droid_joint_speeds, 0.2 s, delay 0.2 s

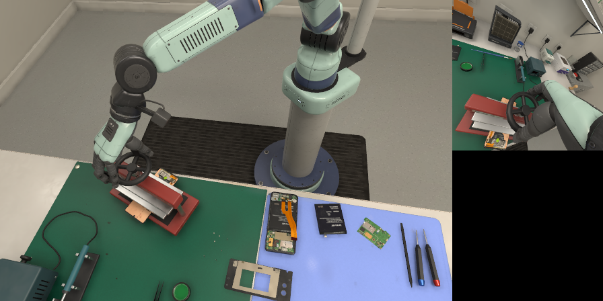R joints -27 40 -36 69 39 44 -27, 713 99 184, -1 0 -100, 98 20 -1, 88, tips 13 -5 125, 21 98 126, 4 96 125, -12 96 122, -28 96 106. Camera 671 524 742, -24 -50 -83, -83 55 -9

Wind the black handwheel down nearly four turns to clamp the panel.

[-0.12, 0.73, -0.81, -0.76, -0.25, 1.24, 2.26, 0.24, 0.000, 0.000, 0.000, 0.000, 0.000, 0.000, 0.000, 0.000, 0.000, 0.000, 0.000, 0.000, 0.000, 0.000, 0.000]
